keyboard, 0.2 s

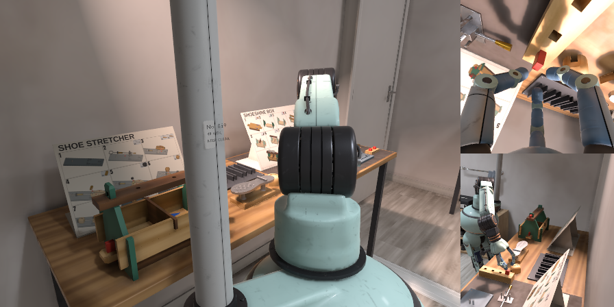R 253 414 1216, -31 90 32, -75 -3 -66, 29, tips 0 -23 147, 20 11 146, -19 11 146. Base. Camera 510, 0 30 95, 100 1 0

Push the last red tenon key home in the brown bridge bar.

> d1 f1 w1
